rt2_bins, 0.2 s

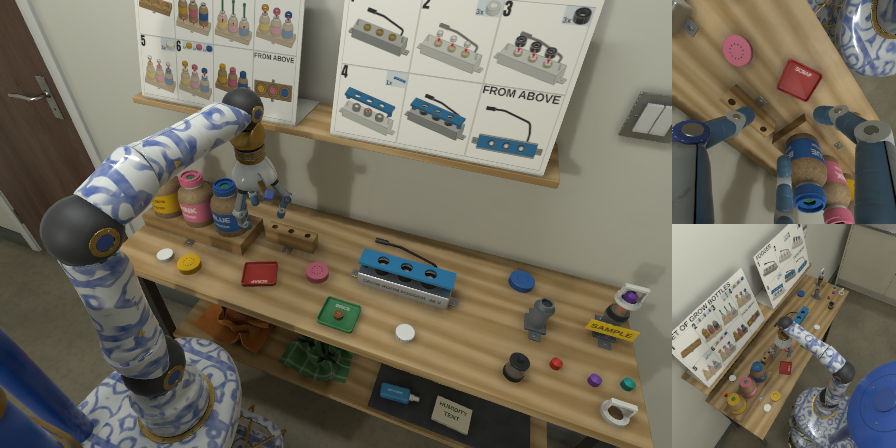R 398 -59 187, 5 2 -100, -31 95 0, 70, tips 0 -43 147, 38 21 147, -37 21 146. Base. Camera -172 -458 747, 70 27 -66, 36 -93 0

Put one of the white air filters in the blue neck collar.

0 122 92 116 127 128 121 129 128 128 128 128 128 128 128 128 128 128 128 128
